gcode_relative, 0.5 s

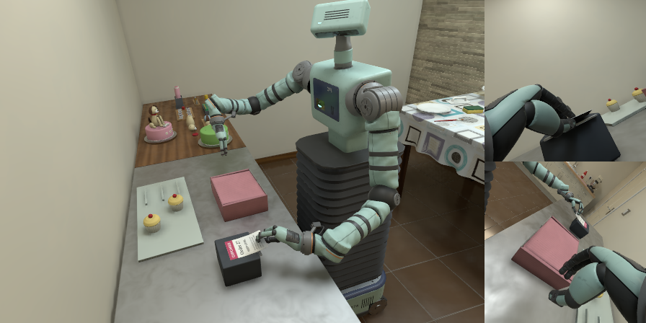R 486 -139 150, 0 0 -100, 17 98 0, 30, tips 12 18 104, 17 60 106, 4 61 106. L 499 365 87, 66 -55 -51, -61 0 -79, 0, tips 13 -35 104, 18 -44 105, 3 -50 104. Base. Camera 697 1015 713, -21 -86 -47, -95 28 -9

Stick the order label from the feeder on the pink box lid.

T1 G91 G1 X-0.1 Y0.0 Z0.1 A0.0 B0.0 C0.0 S30.0
T2 G91 G1 X1.1 Y0.4 Z78.8 A-0.3 B-4.6 C-0.2 S0.0
T2 M100 (thumb) -0.6 5.9 2.1
T2 M100 (index) 0.4 -2.6 1.3
T2 M100 (middle) 0.0 -1.8 0.2
